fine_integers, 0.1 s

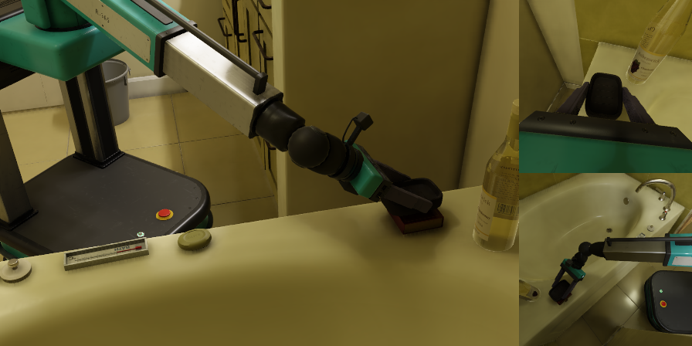R 895 63 68, 52 63 -58, 77 -64 0, 78. Camera 1225 -916 814, -48 67 -57, 83 56 -4
89513,6334,6788,-22550,-10473,-11671,7754

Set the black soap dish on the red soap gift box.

89413,6303,6869,-22499,-10495,-11770,6759
